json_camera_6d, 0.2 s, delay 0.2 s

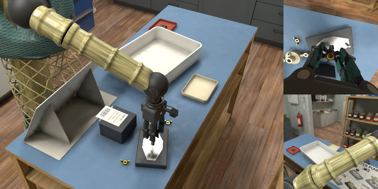R 45 141 1169, -1 74 67, -59 54 -60, 45. Base. Camera 989, 0 -75 -67
{"arm": {"position": [0.045, 0.141, 1.169], "rotation": [0.807, 0.397, -0.436, -0.590, 0.537, -0.603], "gripper": 0.045}, "base": [0.000, 0.000, 0.000]}

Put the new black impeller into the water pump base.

{"arm": {"position": [0.046, 0.148, 1.176], "rotation": [0.807, 0.397, -0.437, -0.590, 0.538, -0.602], "gripper": 0.035}, "base": [0.000, 0.000, 0.000]}
